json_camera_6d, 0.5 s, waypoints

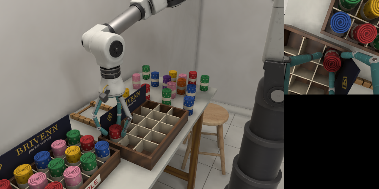R -90 122 763, 2 89 46, -78 -28 56, 54, tips 0 -33 199, 28 17 199, -29 17 200. Base. Camera 531, -2 -89 -46
{"arm": {"position": [-0.090, 0.122, 0.763], "rotation": [-0.630, 0.369, -0.684, -0.777, -0.279, 0.565], "gripper": 0.054, "thumb": [0.000, -0.033, 0.199], "index": [0.028, 0.017, 0.199], "middle": [-0.029, 0.017, 0.200]}, "base": [0.000, 0.000, 0.000]}

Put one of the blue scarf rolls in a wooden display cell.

{"arm": {"position": [-0.055, 0.062, 0.762], "rotation": [-0.626, 0.369, -0.687, -0.779, -0.278, 0.562], "gripper": 0.054, "thumb": [0.000, -0.033, 0.199], "index": [0.029, 0.017, 0.199], "middle": [-0.029, 0.017, 0.199]}, "base": [0.000, 0.000, 0.000]}
